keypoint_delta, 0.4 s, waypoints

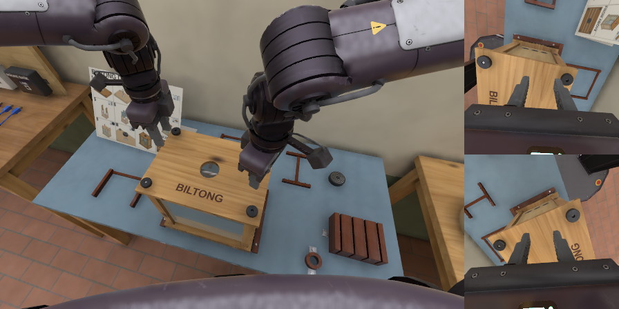R 61 391 226, 0 100 0, -58 0 -82, 38. L -172 390 344, 0 100 0, 16 0 99, 41. Base. Head -4 54. Camera 740, 0 81 58, 100 0 0

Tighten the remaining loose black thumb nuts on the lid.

R483496443477501516525501485 L515496551475501502525500496 B500500500
